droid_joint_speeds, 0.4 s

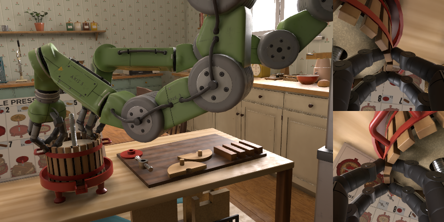R joints -43 45 38 9 17 -85 -48, 610 247 165, 35 14 -93, -44 90 -2, 3, tips 19 -10 146, 18 9 146, -18 7 146, -18 -8 145. L joints 26 1 51 67 51 -123 -70, 576 395 167, 37 1 -93, 0 100 1, 3, tips 19 9 146, 18 -10 146, -18 -7 147, -18 6 146. Torso joints 699. Base. Camera -257 604 413, 77 -60 -21, -62 -78 -4

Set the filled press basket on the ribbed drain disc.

[0.00, 0.04, -0.05, -0.01, 0.00, 0.02, -0.01, 0.94, 0.003, -0.052, 0.021, -0.003, 0.079, 0.047, -0.003, 0.071, 0.040, -0.003, -0.055, 0.023, 0.00, 0.02, -0.01, -0.02, -0.01, 0.01, -0.01, 0.95, 0.003, 0.054, 0.024, -0.003, -0.079, 0.044, -0.003, -0.072, 0.040, -0.003, 0.063, 0.031, -0.001, 0.000, 0.000, 0.000]
